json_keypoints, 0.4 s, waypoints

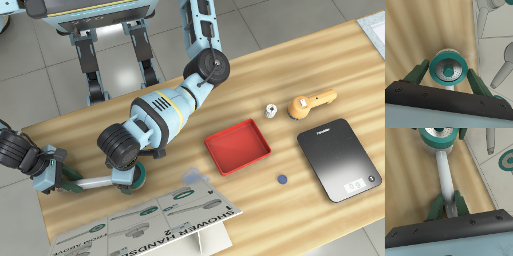R 553 -182 24, 30 48 -82, 95 -10 29, 26. L 573 -38 48, 2 0 -100, 93 -37 1, 87. Base. Camera 874 6 997, -37 15 -92, 28 96 4
{"right": {"points": [516.5, -240.0, 122.3, 530.9, -179.6, 17.0, 575.1, -184.4, 30.6]}, "left": {"points": [571.5, -37.9, 168.2, 623.1, -57.8, 49.0, 523.6, -17.9, 47.5]}, "base": [0.0, 0.0, 0.000]}

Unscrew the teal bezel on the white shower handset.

{"right": {"points": [516.3, -239.9, 122.1, 543.4, -180.8, 20.8, 562.4, -182.8, 26.7]}, "left": {"points": [571.5, -36.8, 167.6, 587.3, -89.4, 48.2, 557.2, 13.5, 47.0]}}
